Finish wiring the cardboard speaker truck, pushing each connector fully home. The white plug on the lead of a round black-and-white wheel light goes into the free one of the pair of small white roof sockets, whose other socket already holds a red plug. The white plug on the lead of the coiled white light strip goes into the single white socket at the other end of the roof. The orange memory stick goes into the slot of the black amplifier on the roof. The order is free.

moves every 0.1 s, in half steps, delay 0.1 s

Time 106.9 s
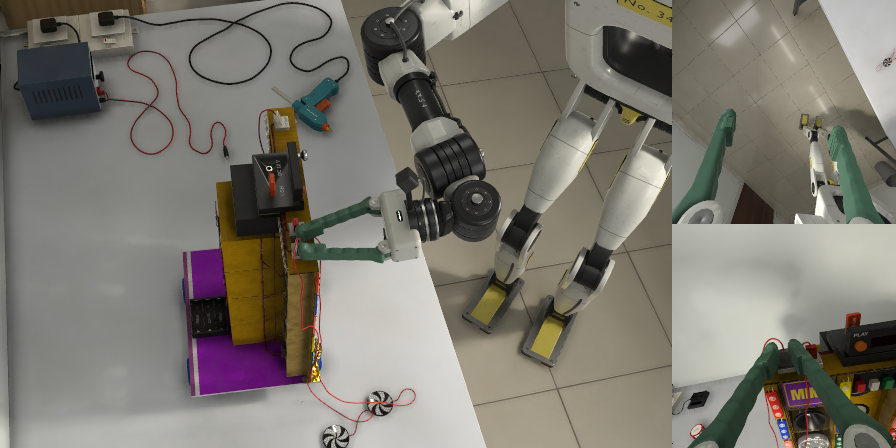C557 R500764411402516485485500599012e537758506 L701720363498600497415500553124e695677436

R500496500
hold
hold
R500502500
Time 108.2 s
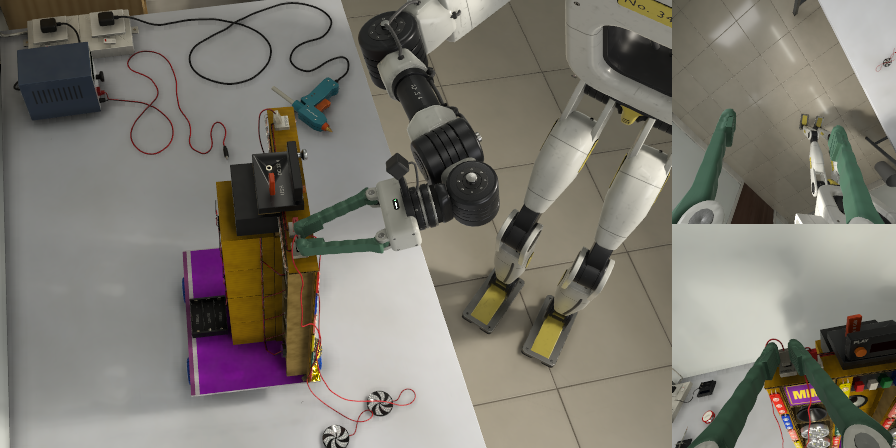C557 R499762412405527484484505599012e538761506 L701720363498600497415500553124e695677436

R498506500
hold
R498504500
R500504500500500502500
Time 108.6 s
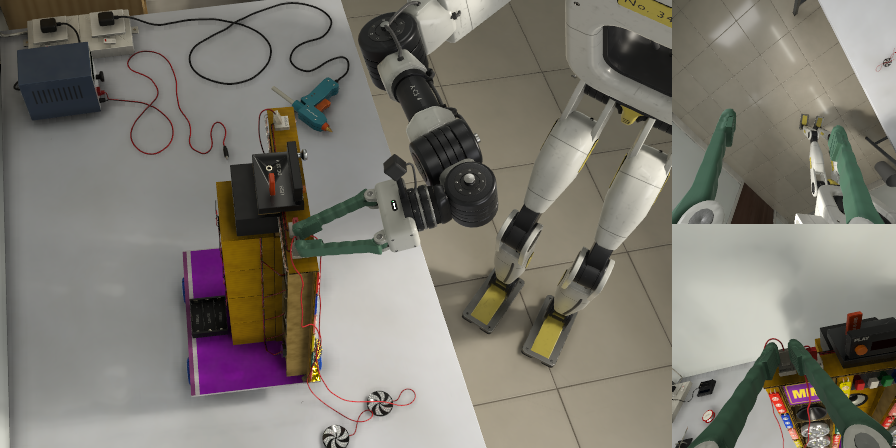C557 R499763412405527484485505599012e538761506 L701720363498600497415500553124e695677436

R500506500
R500504500500500502500
hold
hold
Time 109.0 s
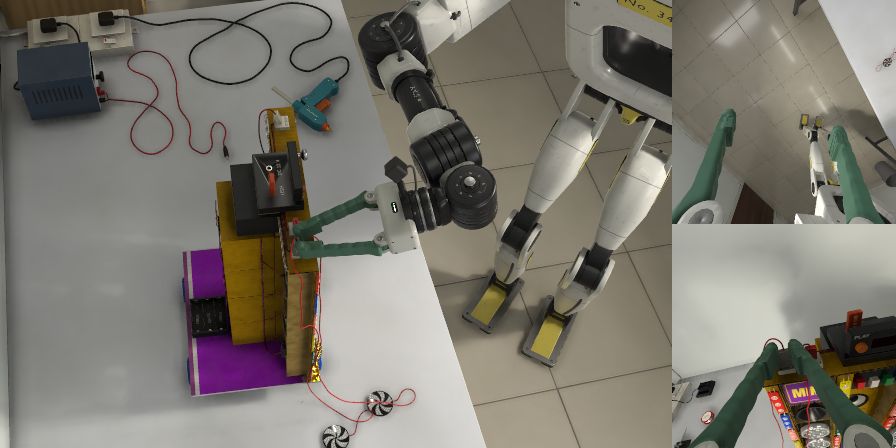C557 R499764412405526484485505599012e538761507 L701720363498600497415500553124e695677436

hold
R500500500502500506500
R502502498503500514500
R502504498505500514500
R502506500505500512500
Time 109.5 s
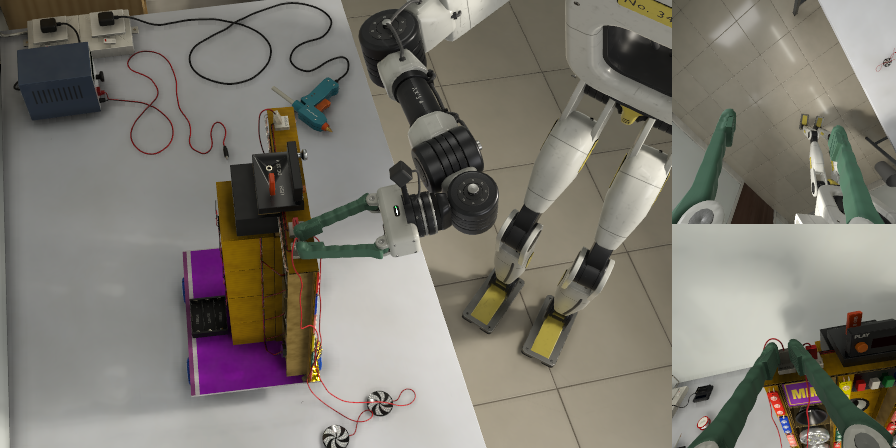C557 R499764412403520484484502599012e537760507 L701720363498600497415500553124e695677436

R500510500
R500512500502500504500
R502514498
hold
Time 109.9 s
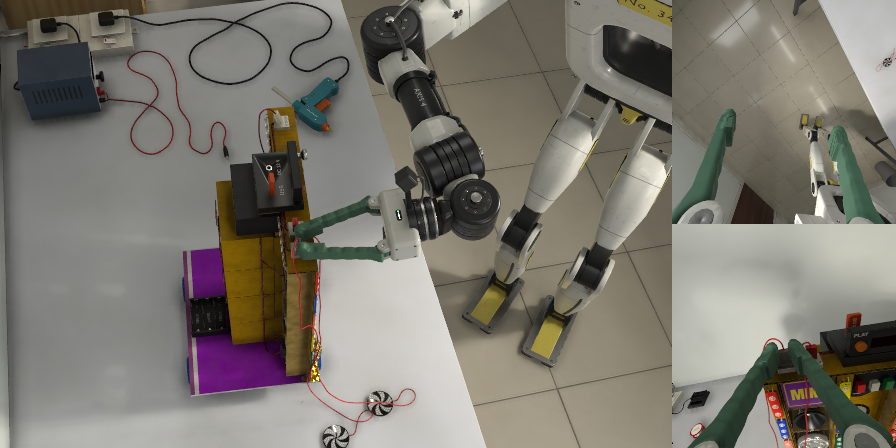C557 R499764412402515485484500599012e537758506 L701720363498600497415500553124e695677436

hold
hold
hold
hold
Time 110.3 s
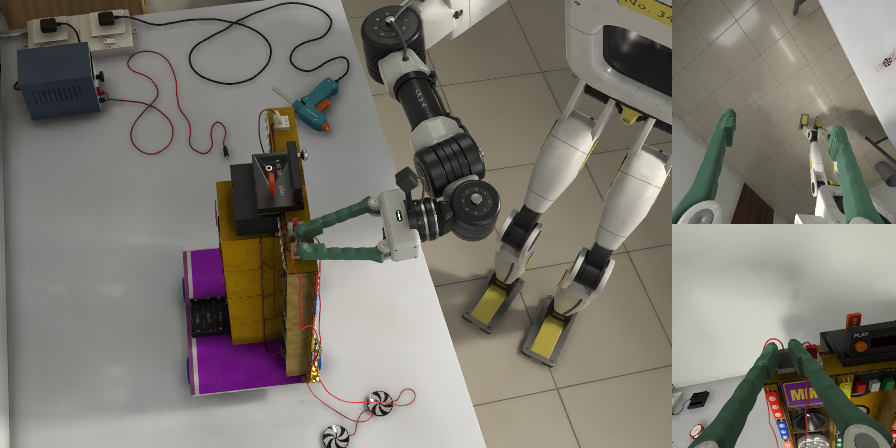C557 R499764412402515485484500599012e537758506 L701720363498600497415500553124e695677436

R502510498
R500506500
R502502500
hold
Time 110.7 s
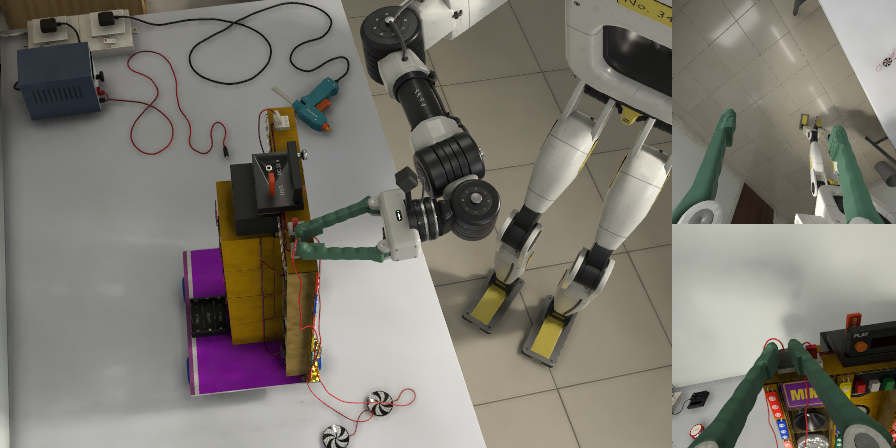C557 R499764412402515485484500599012e537758506 L701720363498600497415500553124e695677436

hold
hold
hold
hold
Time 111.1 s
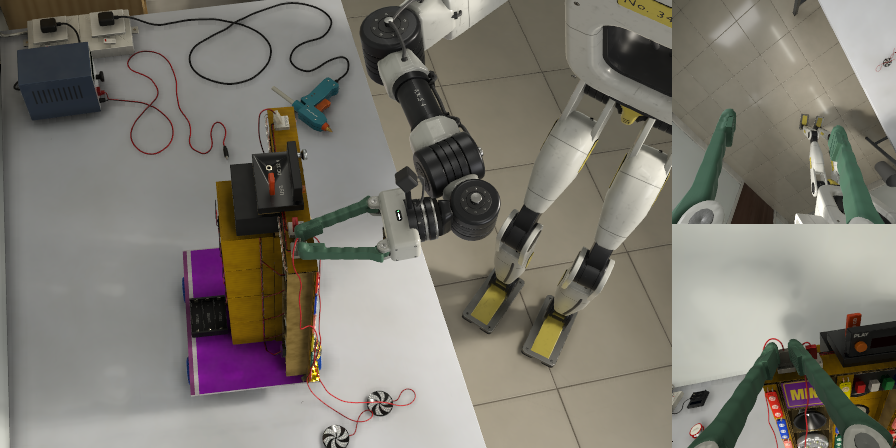C557 R499764412402515485484500599012e537758506 L701720363498600497415500553124e695677436

R500500500
R500498500
hold
hold
R500498500500500500500
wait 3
